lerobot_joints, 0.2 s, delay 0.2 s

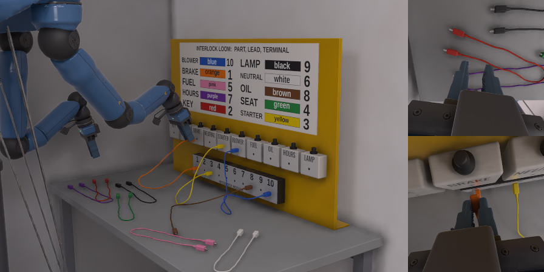R joints -30 42 64 -14 -82 29, 688 79 196, 46 0 -89, 0 -100 0, 13. L joints 19 -12 132 7 -107 -26, 375 290 135, 25 -4 -97, -17 -98 0, 24. Torso joints 774. Base. Camera -450 -1723 596, 55 82 -18, 83 -56 -2
{"right_j1.pos": -30.3, "right_j2.pos": 41.7, "right_j3.pos": 64.3, "right_j4.pos": -13.6, "right_j5.pos": -82.0, "right_j6.pos": 29.3, "right_grip.pos": 14, "left_j1.pos": 19.3, "left_j2.pos": -12.2, "left_j3.pos": 132.0, "left_j4.pos": 7.5, "left_j5.pos": -106.7, "left_j6.pos": -26.4, "left_grip.pos": 26, "t1.pos": 774.0, "forward.pos": 0.0, "left.pos": 0.0, "turn_left.pos": 0.0}

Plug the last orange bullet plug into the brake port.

{"right_j1.pos": -29.0, "right_j2.pos": 46.5, "right_j3.pos": 55.1, "right_j4.pos": -13.5, "right_j5.pos": -77.5, "right_j6.pos": 29.6, "right_grip.pos": 0, "left_j1.pos": 19.1, "left_j2.pos": -11.8, "left_j3.pos": 131.4, "left_j4.pos": 7.3, "left_j5.pos": -106.8, "left_j6.pos": -26.2, "left_grip.pos": 26, "t1.pos": 773.9, "forward.pos": -0.4, "left.pos": 0.0, "turn_left.pos": 0.0}
